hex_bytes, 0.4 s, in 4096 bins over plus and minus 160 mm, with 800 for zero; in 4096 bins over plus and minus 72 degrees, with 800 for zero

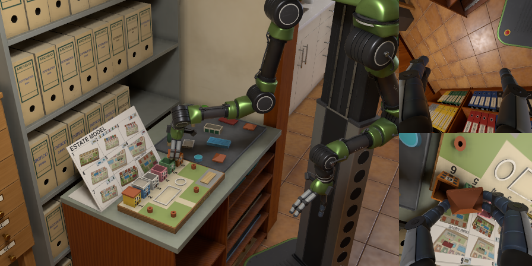R -109 1193 1798, -14 99 -1, 5 -1 -100, 55, tips 0 -36 145, 12 36 147, -12 36 147. L 401 1172 1371, -38 90 -22, 79 43 44, 126, tips 0 75 145, 12 -74 147, -12 -74 147. Base. Camera 2095, 0 52 85, 100 0 0

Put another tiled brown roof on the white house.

494B0188779783944CAE18008008008008008008008008007FF7FD803800800800000800800800800800800800800800800800800
